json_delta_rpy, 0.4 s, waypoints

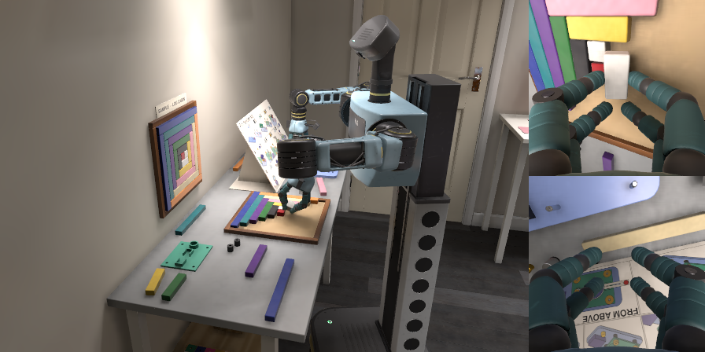R 243 -439 91, 0 0 -100, 51 86 0, 28, tips 19 -22 131, 19 22 131, -19 23 131, -19 -23 131. L 319 9 51, 34 -11 -93, -89 29 -36, 19, tips 18 17 131, 19 -18 131, -19 -12 129, -19 13 129. Base. Camera 442 1252 675, -3 -92 -38, -100 4 -1

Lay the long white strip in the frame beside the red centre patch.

{"right": {"position": {"x": -0.1, "y": 0.1, "z": 0.0}, "index": {"index_x": 0.0, "index_y": 0.2, "index_z": -0.1}, "middle": {"middle_x": 0.0, "middle_y": 0.4, "middle_z": 0.1}, "ring": {"ring_x": 0.0, "ring_y": 0.3, "ring_z": -0.1}}, "left": {"position": {"x": -0.4, "y": -0.4, "z": -17.7}, "rotation": {"roll": 0.1, "pitch": 0.1, "yaw": 1.0}, "grip": 0.04, "thumb": {"thumb_x": 0.0, "thumb_y": -4.4, "thumb_z": -1.4}, "index": {"index_x": 0.0, "index_y": 7.9, "index_z": -2.5}, "middle": {"middle_x": 0.0, "middle_y": -0.2, "middle_z": -0.6}, "ring": {"ring_x": 0.0, "ring_y": -0.8, "ring_z": 0.2}}, "base": {"forward": 0.1, "left": 0.0, "turn_left": 0.0}}
